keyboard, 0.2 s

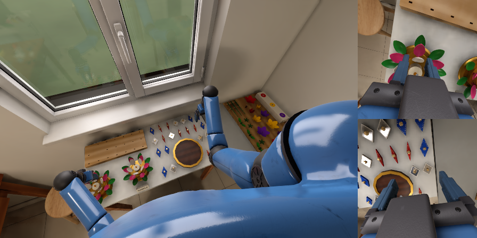R 160 741 507, 0 100 0, 94 0 33, 94. L -481 822 152, -11 97 21, 90 1 43, 37. Base. Camera 1705, 0 83 56, 100 0 0

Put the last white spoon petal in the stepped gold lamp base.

L> a7 r39 s22 k4 l2
